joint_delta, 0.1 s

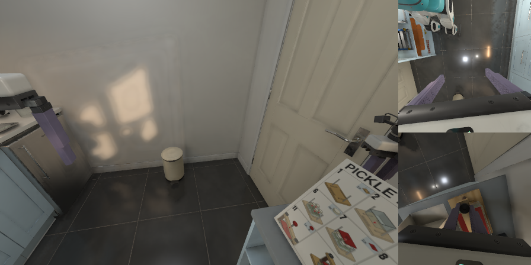R joints 88 63 -77 58 -97 99 9, 500 -559 146, 0 0 -100, -26 -97 0, 29. L joints 148 66 -116 105 -61 111 -124, 361 356 331, 0 0 -100, -29 96 0, 128. Torso joints 394. Base. Camera 160 3 527, 86 3 -51, 3 -100 0

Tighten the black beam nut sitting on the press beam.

R498499499499500498775494 L498502499503498497500500 T502
